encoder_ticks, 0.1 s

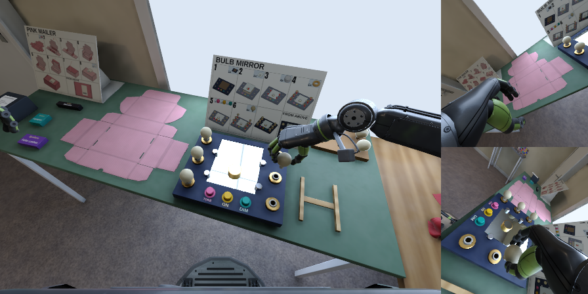R joints 86 64 -99 111 105 -47 -36, 422 -197 138, 0 -1 -100, 30 95 -1, 37, tips 15 22 124, 24 72 125, 7 75 125, -10 42 56, -22 42 51. L joints 86 105 -68 110 100 -69 -4, 361 484 310, 1 -1 -100, -98 19 -1, 45, tips 15 -16 125, 24 -77 125, 6 -77 125, -10 -40 66, -22 -39 59. Torso joints 429. Base. Head 0 52. Camera 97 2 612, 62 0 -78, 0 -100 0
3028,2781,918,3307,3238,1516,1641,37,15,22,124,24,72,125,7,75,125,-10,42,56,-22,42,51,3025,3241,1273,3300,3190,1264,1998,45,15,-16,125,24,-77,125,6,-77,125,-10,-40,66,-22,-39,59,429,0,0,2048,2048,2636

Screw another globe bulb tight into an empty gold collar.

2999,2763,916,3302,3242,1529,1609,22,16,36,121,23,65,124,6,67,123,-11,42,56,-21,42,51,3025,3241,1273,3301,3190,1264,1998,45,15,-17,124,24,-77,125,6,-76,125,-10,-41,65,-21,-39,59,429,0,0,2048,2048,2636
